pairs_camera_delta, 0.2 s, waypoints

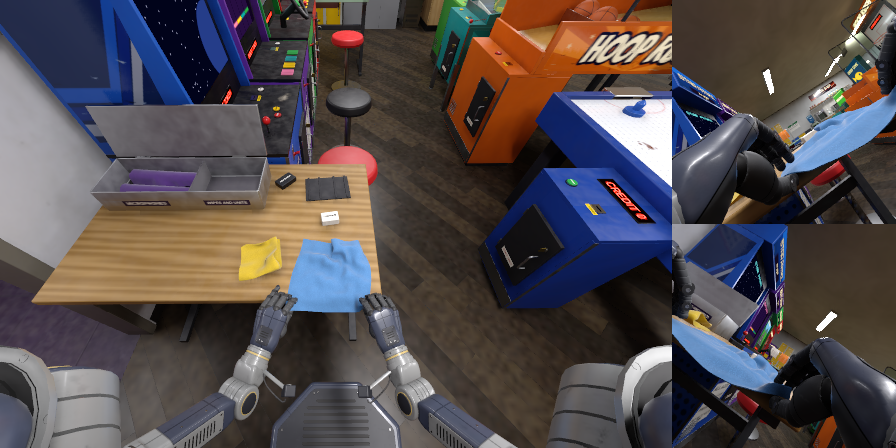R 80 221 710, -29 -28 92, -19 -92 -34, 10, tips 15 30 125, 21 58 126, 4 54 126, -12 57 122, -28 59 109. L -122 220 710, 28 -29 91, -18 92 35, 11, tips 15 -29 124, 21 -57 126, 4 -53 125, -13 -58 122, -28 -90 109. Base. Head 0 52. Camera 709, 0 -61 -79

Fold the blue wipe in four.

R: position x=+1 y=+2 z=+2 rotation rx=-0.2 ry=+0.0 rz=+0.0 grip=-10 thumb thumb_x=+0 thumb_y=+6 thumb_z=-1 index index_x=+0 index_y=-7 index_z=-1 middle middle_x=+0 middle_y=-6 middle_z=-1 ring ring_x=+0 ring_y=-6 ring_z=+0 little little_x=+0 little_y=-6 little_z=+0 | L: position x=-1 y=+3 z=+1 rotation rx=-0.6 ry=+0.0 rz=+0.0 grip=-8 thumb thumb_x=+0 thumb_y=-4 thumb_z=+0 index index_x=+0 index_y=+6 index_z=+0 middle middle_x=+0 middle_y=+5 middle_z=+0 ring ring_x=+0 ring_y=+5 ring_z=+0 little little_x=+0 little_y=+0 little_z=+0 | base forward=+0 left=+0 turn_left=+0.0
